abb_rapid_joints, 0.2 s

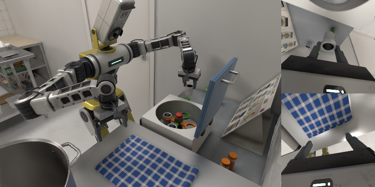R joints 87 68 -72 112 -85 105 -125, 390 -311 217, 0 0 -100, -17 -98 0, 110. L joints 107 37 -103 95 93 -104 -30, 461 229 213, -2 35 -94, -100 -9 -1, 47. Torso joints 400. Base. Camera 837 -663 714, -55 66 -51, 78 63 -3
T_ROB_R: MoveAbsJ [86.8,68.2,-71.9,112.5,-85.2,104.7,-125.3], vmax, fine, tool0;
T_ROB_R: g_MoveTo 110.0;
T_ROB_L: MoveAbsJ [107.4,37.0,-103.3,95.4,93.2,-103.7,-29.5], vmax, fine, tool0;
T_ROB_L: g_MoveTo 46.8;
Set_torso [399.6];
Set_base [0.0,0.0,0.0];

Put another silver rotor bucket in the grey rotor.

T_ROB_R: MoveAbsJ [86.8,68.3,-71.9,112.5,-85.2,104.6,-125.4], vmax, fine, tool0;
T_ROB_L: MoveAbsJ [108.1,27.8,-101.5,90.9,92.5,-102.3,-40.2], vmax, fine, tool0;
T_ROB_L: g_MoveTo 36.8;
